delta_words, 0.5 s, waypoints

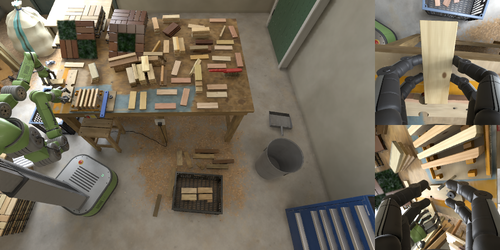R -848 1199 839, 6 78 62, -25 62 -75, 28, tips 19 -22 147, 18 22 146, -18 22 146, -18 -22 147. L -1070 1306 1044, 0 100 0, -8 0 100, 43, tips 18 29 145, 18 -30 146, -18 -30 146, -18 29 145. Base. Camera 2091, 1 89 45, 100 -2 0

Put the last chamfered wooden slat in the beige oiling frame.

R left 105 down 8 away 45 tipaway 36 ccw 11 tipright 9 close 1t500500500i500500500m500500500r500500500 L left 12 up 82 near 49 tipnear 5 cw 3 close 15t500474490i500538485m500539484r500462484 B500500500
